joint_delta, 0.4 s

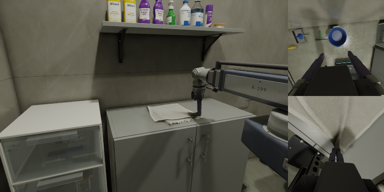R joints 92 26 26 -9 -86 -44, -6 -637 843, -16 -6 -98, -73 -67 16, 3. L joints 0 163 180 0 -90 0, 793 170 840, 0 0 -100, 0 -100 0, 80. Torso joints 588. Camera 561 53 1182, -30 -92 -27, -95 31 0

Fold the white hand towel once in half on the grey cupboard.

R552509509594459442497
